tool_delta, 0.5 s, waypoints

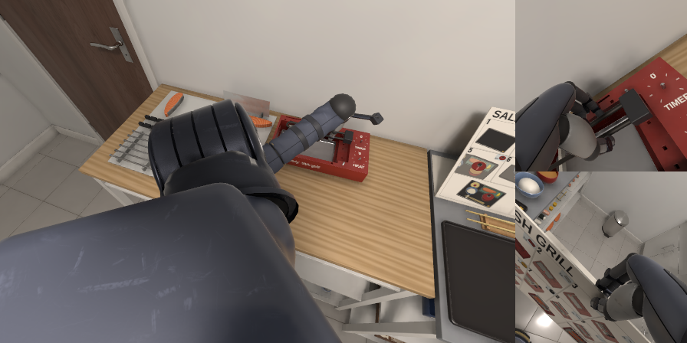R 462 310 -318, -19 98 8, 89 21 -40, 0, tips 15 39 125, 21 54 125, 5 50 126, -13 47 121, -27 50 109. L 264 605 573, 0 100 0, -30 0 -95, 18, tips 15 -24 125, 15 -69 125, 6 -45 63, -10 -42 56, -22 -42 51. Base. Head 73 56. Camera 694, 0 83 56, 100 0 0

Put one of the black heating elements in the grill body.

R500499499t499515494i499492497m499495497r500499499l500500500 L498500525503497500485t501489498i501510498m500500500r500500500l501501501 B500500500 E500500
